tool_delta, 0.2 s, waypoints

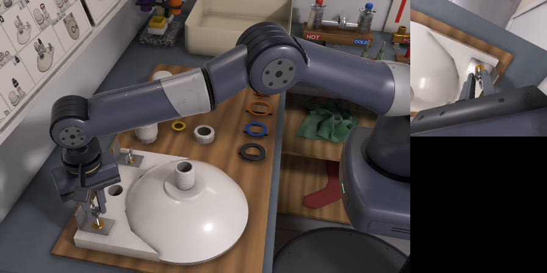R -208 640 520, 0 100 0, -87 0 -48, 17. Base. Camera 1494, 1 65 76, 100 -2 0

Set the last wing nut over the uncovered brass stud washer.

R498501509500500500494 B500500500
